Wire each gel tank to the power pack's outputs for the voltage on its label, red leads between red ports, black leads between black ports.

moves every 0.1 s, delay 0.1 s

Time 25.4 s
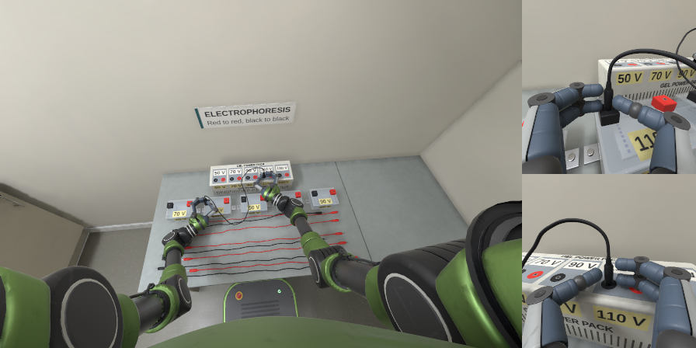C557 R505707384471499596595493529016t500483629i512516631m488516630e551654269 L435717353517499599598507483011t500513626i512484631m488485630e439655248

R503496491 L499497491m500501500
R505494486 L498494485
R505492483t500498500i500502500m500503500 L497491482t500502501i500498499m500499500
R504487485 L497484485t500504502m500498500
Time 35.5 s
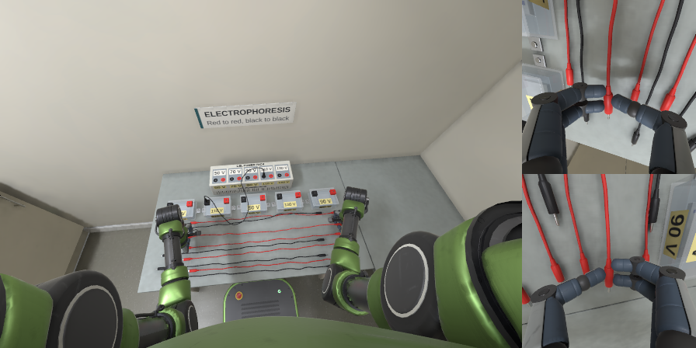C557 R593728324498598519492481598007t500487629i512511630m488511631e558656255 L418728309498597525510525404006t500511627i512488630m488488630e446656233

R479469476517505510500 L516468478514495490500
R473471484517507514500t500504498m500497499 L519470486513493486500
R468476498516509516500t500504497i500497499 L520475497513492484500
R465480511514509518500t500505497m500497498 L521480508512492483500
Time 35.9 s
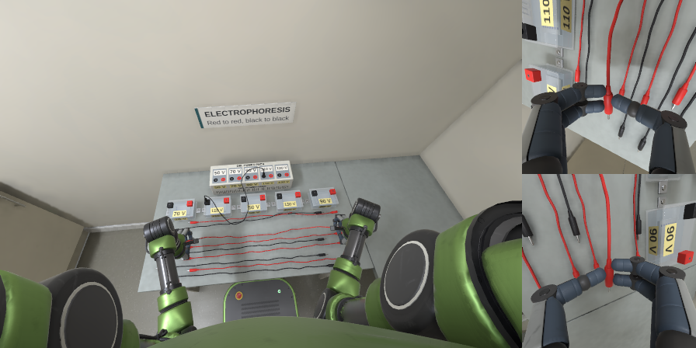C557 R586718318488592538501462592006t500488629i512511630m488511631e551656240 L424717303507591540519538410006t500511627i512488630m488488630e453654220

R463482522512509519500 L521484517512492482500t500496497i500502500
R463483530511509521500m500496498 L520486523512492481500
R462483534510509522500 L520486526513492481500
R462483536510509522500 L519487526513491481500
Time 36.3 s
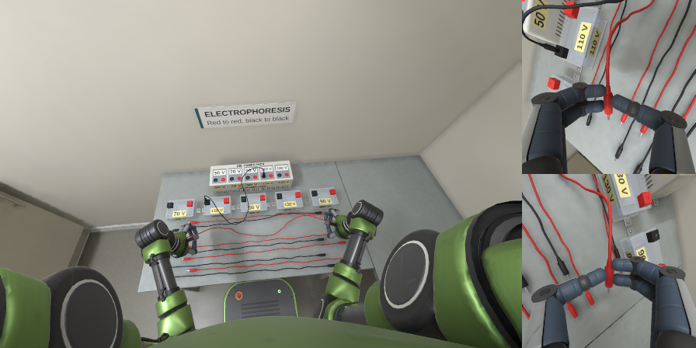C557 R573711326474581553521451585006t500488628i512512631m488511631e548655236 L431711309520582554536545418006t500511626i512488631m488488630e456654218

R462482536510508522500 L520487527513491481500
R462482536509508522500 L519487527513491481500
R463482537509508522500 L519487527513492481500
R463482538509508522500 L519488527513492482500
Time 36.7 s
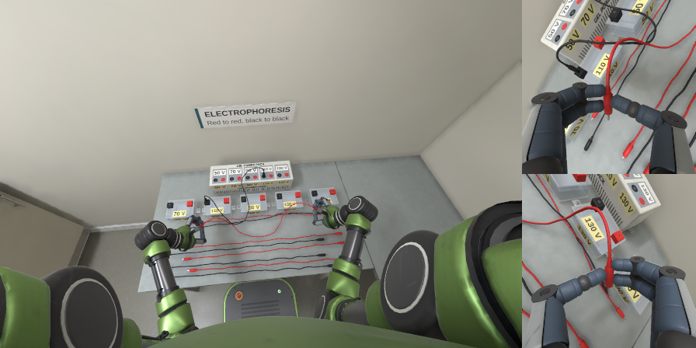C557 R560705338462567564542451576006t500488628i512512631m488511631e550656238 L438706319530567568554546430006t500511626i512488631m488488630e455654219

R462483538509508522500 L519488528513491482500
R462482538509508522500 L519488528513491481500
R461482538509508522500 L518488528513491481500
R462482538509508522500 L518488528513492481500
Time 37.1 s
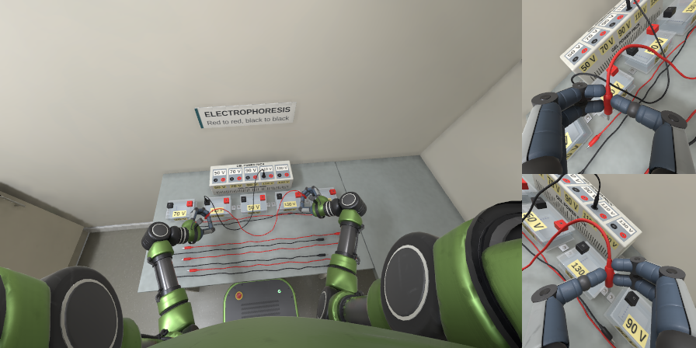C557 R547698352454549574560456567006t500488628i512512631m488511631e553656241 L445702329535549580571542443006t500511626i512488631m488488630e455654220

R461482538509509522500 L518489529513492481500
R461482538509509522500 L517490530512491481500
R461483538509509522500 L516491530512491482500
R461485538509509522500 L516493530512491482500
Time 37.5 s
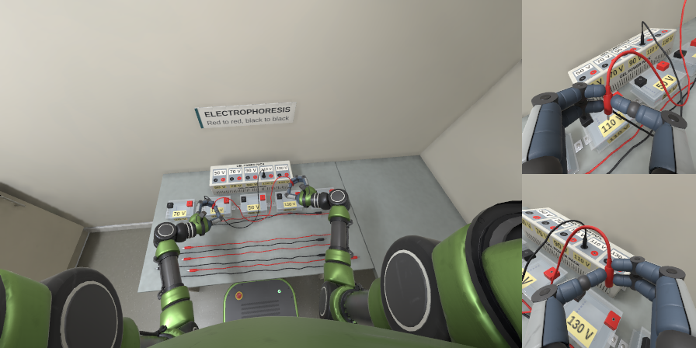C557 R534692365452529583577467555006t500488628i512512631m488511631e554656245 L451698340535529589584532456006t500511626i512488631m488488630e452655221

R460488539509509522500 L516495531513492481500
R458493540509509522500 L517498533513492481500t500498499i500503498m500503499
R461504537508508519500 L515508529511493483500
R469521530506506514500 L511523523508494487500
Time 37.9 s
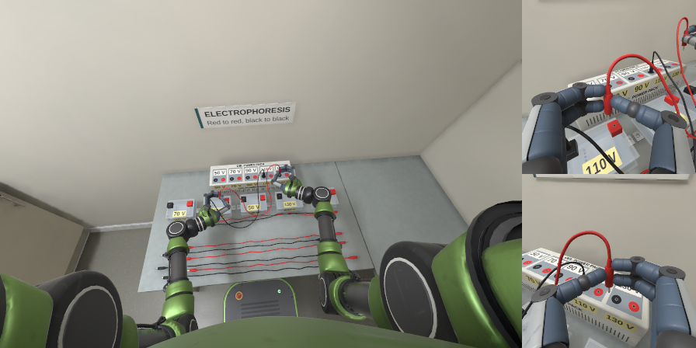C557 R520687379456508590588484544006t500488628i512512631m488511631e555656252 L457696351530508595593518469006t500511626i512488630m488488630e449656226

R480533519503504508500 L506533514505496491500
R490536508 L503535506
R497527501 L501527501t500499500m500504498
R500515498t500503499i500496498 L500515498500499500500
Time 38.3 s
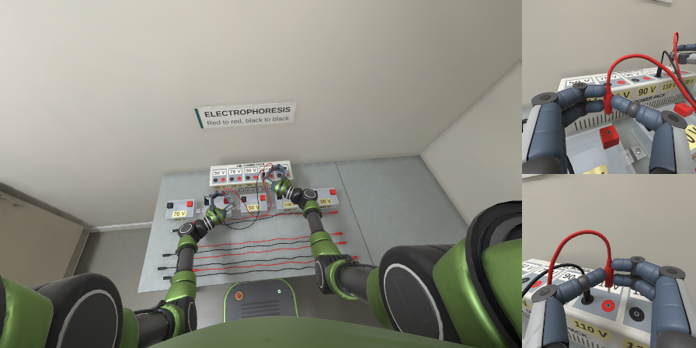C557 R514697385461500592592491539006t500489628i512512631m488511631e555655264 L459706356526500597596510474006t500511626i512488630m488488631e445656236

L500505498
hold
hold
Rt500502499i500497499m500497499
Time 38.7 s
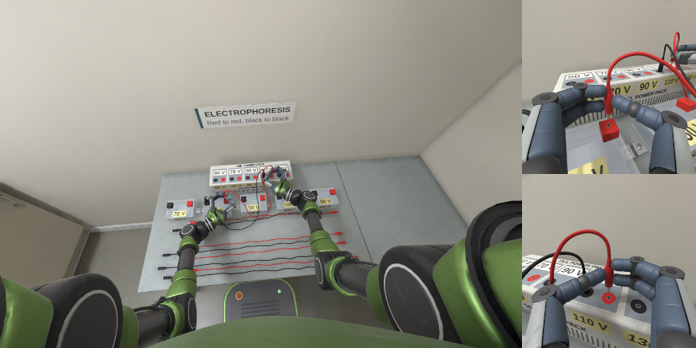C557 R514700385460500592591491540006t500488628i512511631m488511631e554654266 L459709356525500597596510475006t500511627i512488630m488488630e445656238

R499499500500501500500
hold
hold
hold
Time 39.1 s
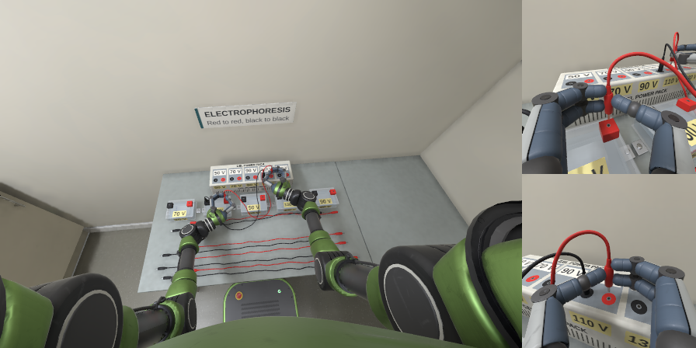C557 R514700385461500592592491539006t500488629i512511631m488511631e554654266 L459709356525500597596510475006t500511627i512488630m488488630e445656238

R500503498 L500503499501501499500
R500507499501500500500 L500507499503501499500
R500509499 L499509500
R500508500 L499509500502500499500
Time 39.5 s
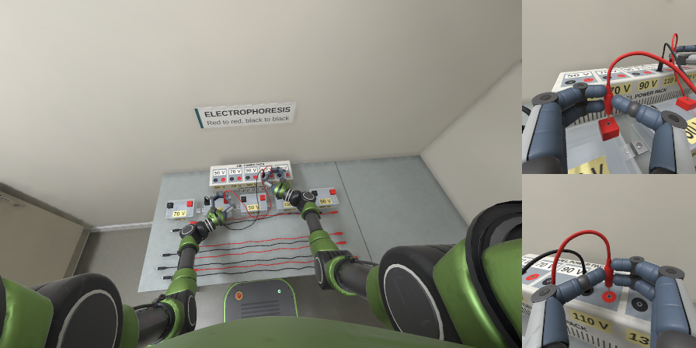C557 R514701385461500592592491539006t500488629i512511631m488511631e554654267 L459710356526498597596510474006t500511627i512488630m488488630e444656240

R500507499 L500508499
R500506498 L500506499
R500504498 L501504498
hold
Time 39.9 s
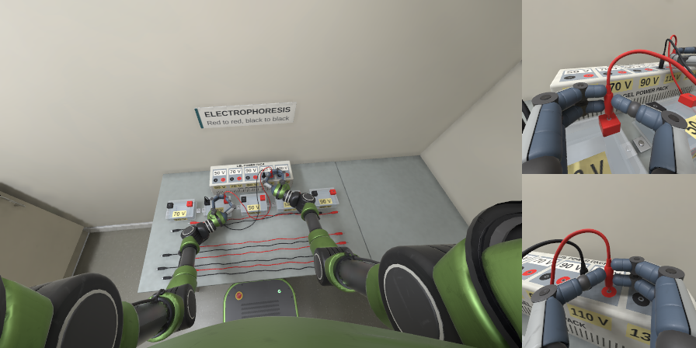C557 R514704385461499592592491539006t500488629i512511631m488511631e554654269 L459713356526497597596509474006t500511627i512489630m488488630e443656243

hold
Rt500503499i500497498m500497498
Rt500503498
Rt500504498m500496497
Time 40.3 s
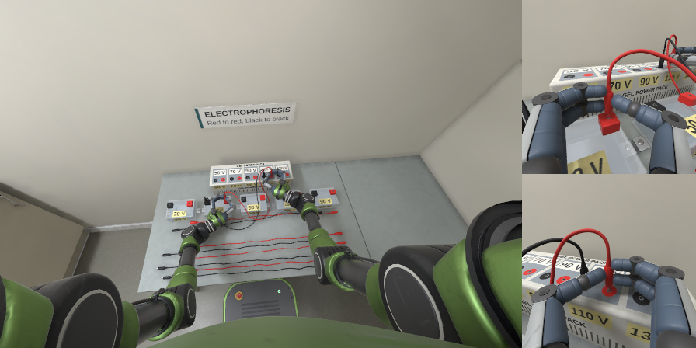C557 R514704385461499592592491539006t500488629i512511631m488511631e554653270 L459713356526497597596509474006t500511627i512489630m488488630e443656244

Rm500496498 Lt500498500
R500501499t500508495i500494496m500493496 L500501499t500494497i500506497m500506497
R500502499t500513491i500489494m500489494 L500503499t500489493i500510495m500510494
R500505499t500515489i500488492m500487492 L500505499t500486491i500512494m500512493
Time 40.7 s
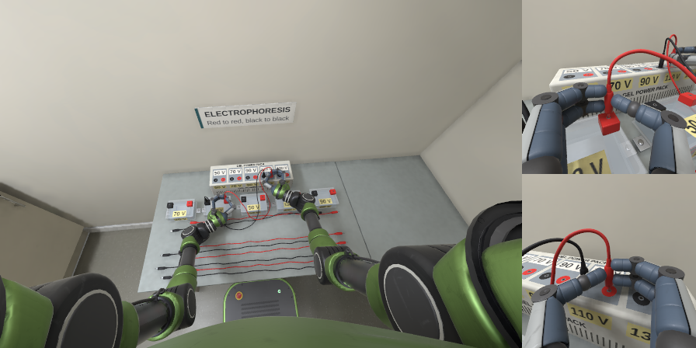C557 R514704385461499592592491539005t500489628i512511630m488511630e554653270 L459713356526497596596509474005t500511627i512489630m488489630e443656244

R500507498t500514490i500487493 L500507498i500512493m500512493
R500509498t500513492m500487492 L500510498500500500500
R500511498t500512493 L500511498i500513492m500513493
R500511499 L500512498
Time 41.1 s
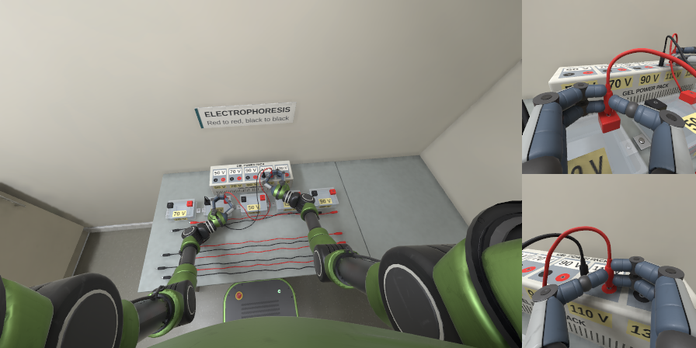C557 R514706386461499592592491539003t500491626i512511630m488511630e554653272 L458715356526496596596510474002t500508625i512488631m488489630e443656246

R500513499 L500514498
R500514499 L500514499
hold
hold
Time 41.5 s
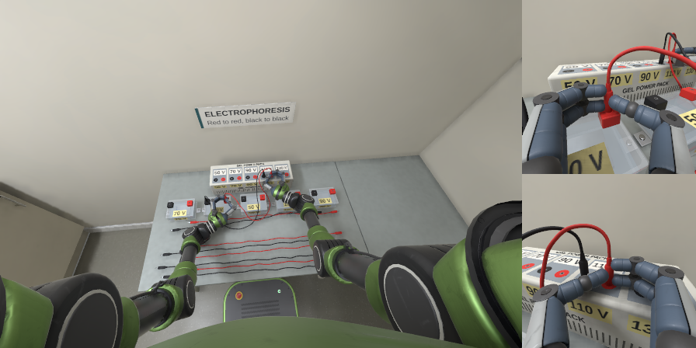C557 R513707387461498592592490539002t500491626i512511631m488510630e554652276 L458716357526495596596510474002t500508626i512489631m488489631e442656251

hold
hold
R500505499 L500505500
R500502499t500509494i500490494m500491495 L500502500
R500501499t500503498i500496498m500497498 L500501500t500493496i500509494m500509494
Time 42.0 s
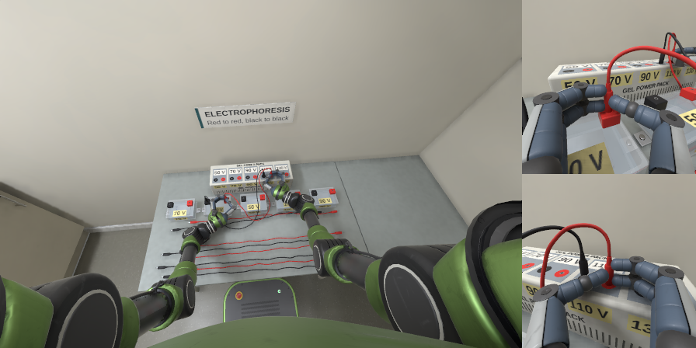C557 R513707387461499592592490539002t500491626i512511631m488510630e554652276 L458716357526496596596510474002t500508626i512489631m488489631e442656251

Rt500499500i500501500m500501500 Lt500502501i500501498m500501498
Rt500498500i500502500m500502500 Lt500508504i500496500m500495500
Rt500497500i500503500m500503500 Lt500510504i500494500m500494500
Rt500496500i500503500m500503500 Lt500510504m500494500
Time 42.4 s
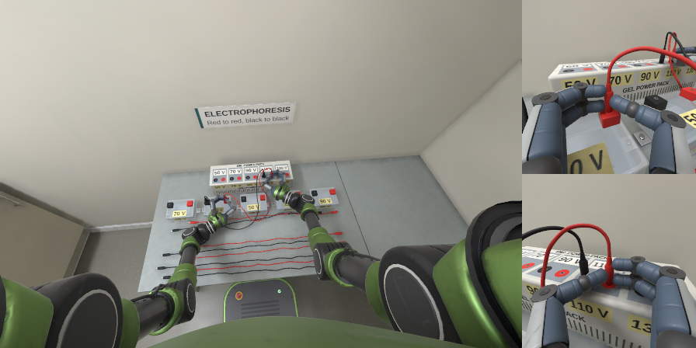C557 R514707385461500592592491539006t500490626i512513631m488512631e554653273 L458716356526497597596510474005t500510626i512488630m488488630e442656247

Ri500503500m500503500 Lt500505502i500496501m500495501
Rt500497500m500503500 Lt500501500i500499500m500498500
Rt500499500m500503500 Lt500499500m500501500
Rt500501500 Li500501500m500501500
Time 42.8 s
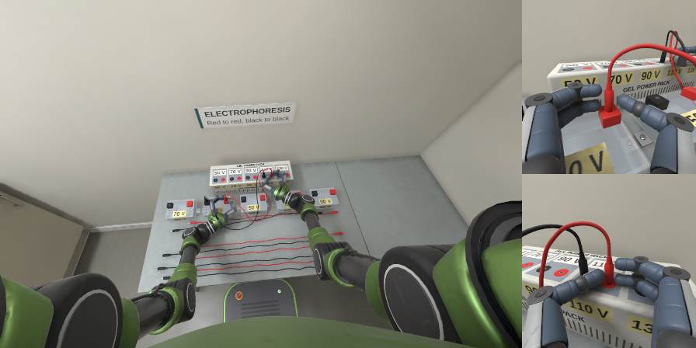C557 R514708385461500592592491539012t500486626i512516631m488514630e554653272 L459717355526497597596509474020t500519630i512483631m488482631e442656247

Lt500499500
hold
hold
R502498496 L499499495
R503496492 L498497491
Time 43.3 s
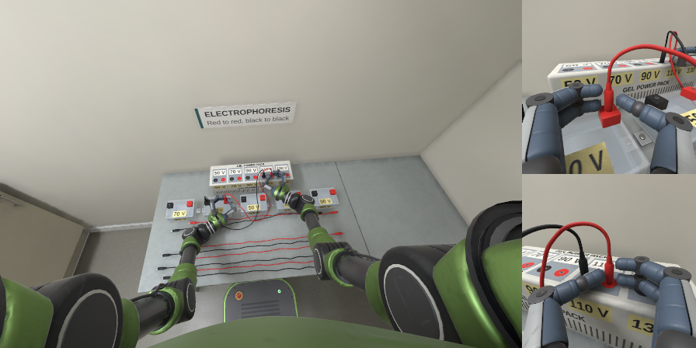C557 R514708385461500592592491539013t500487626i512517631m488516630e554653272 L459717355526497597596509474017t500518630i512483631m488483631e442656247

R506494486m500499500 L497495485
R506492483t500499501m500499500 L496493483
R505494486t500498502i500500499m500500501 L497494486
Rt500497502
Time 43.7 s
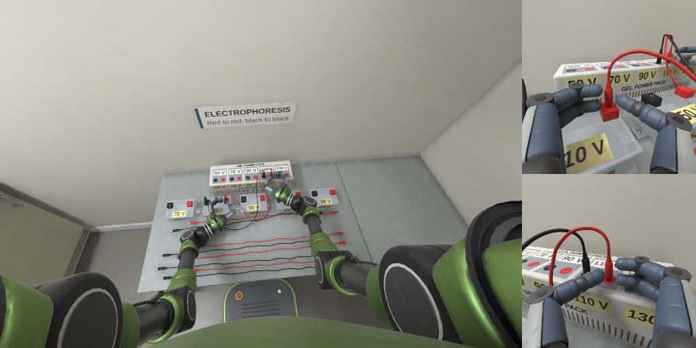C557 R516706381461500592592491539013t500486627i512517631m488516630e555654267 L457715351526497596596509474017t500518630i512484631m488483631e443656242

R501499498t500497502m500501500
hold
Rt500498501
hold
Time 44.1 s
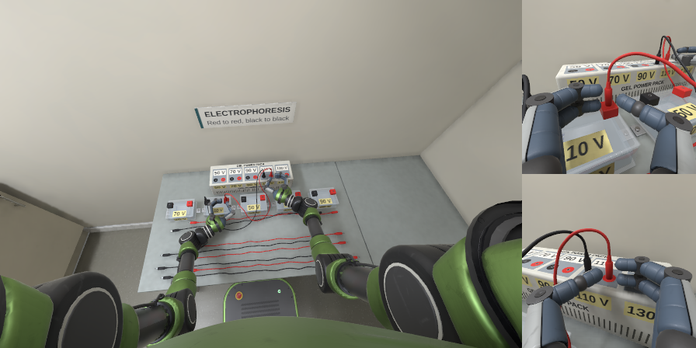C557 R516706380461500592592491539016t500483629i512516631m488517631e555655265 L457715350526497596596509474017t500518630i512484631m488483631e444656240

hold
R500497498 L500497498
R500492498e500493501 L500492499e500493501
R500488499e500488502 L500488499e500488501
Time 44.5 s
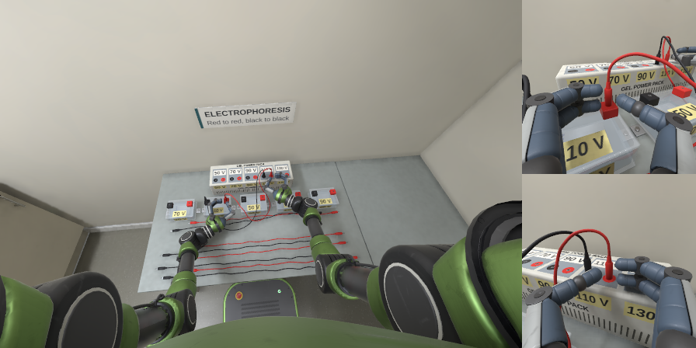C557 R516705380461500592592491539017t500482629i512516631m488517630e555655264 L457714350526497596596509474017t500518630i512484631m488483631e444656240

R500487499e500485503 L500487500e499486503
L500492499
R500496499
L500499499
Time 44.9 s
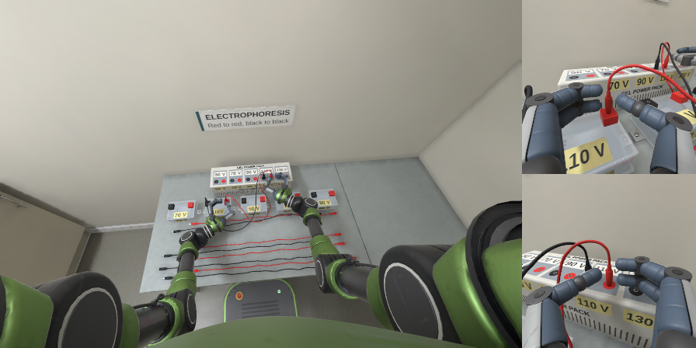C557 R516706380461500592592491539017t500482629i512516631m488517630e555655264 L457715350526497597596509474017t500518630i512484631m488483631e444656240

hold
hold
R501493498500499500500 L499490498t500502500i500498500m500498500
R501487497 L499482497
R502481497 L498474495
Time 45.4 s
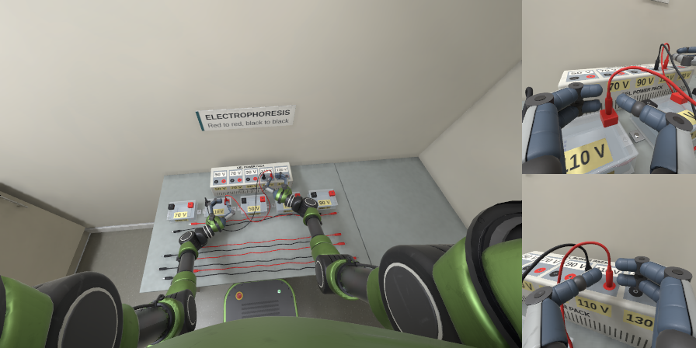C557 R516705380461500592592491539017t500482629i512516631m488517630e555655264 L457713350526497596596509474019t500519630i512483631m488482631e444656240

R502478495 L498469493
R503472492500500499500 L497461490500501501500
R504467489500498497500 L495455486499501502500
R506470482500494492500 L490465483497503507500
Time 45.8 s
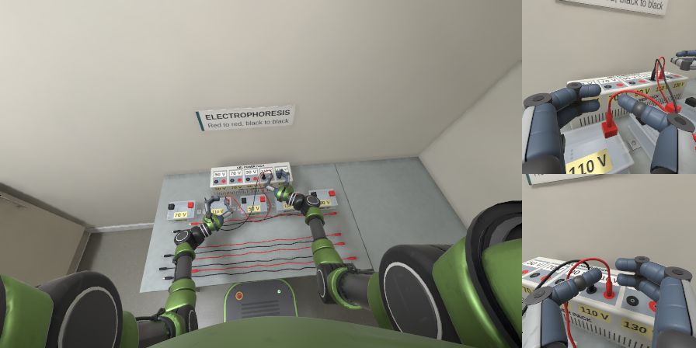C557 R517697378460500592591490540017t500482629i512516631m488517630e555656258 L456703348527497596596510474021t500520630i512482631m488481631e447656231

R509479476499491487500 L484482480494504512500t500504500i500496500m500496500
R512491471498489482500 L479498480492506516500t500512500i500487500m500488500
R513499471496489480500 L477506481491506517500t500520510i500479510m500480510
R512505471496488480500 L476508482490507517500t500522515i500477516m500477516
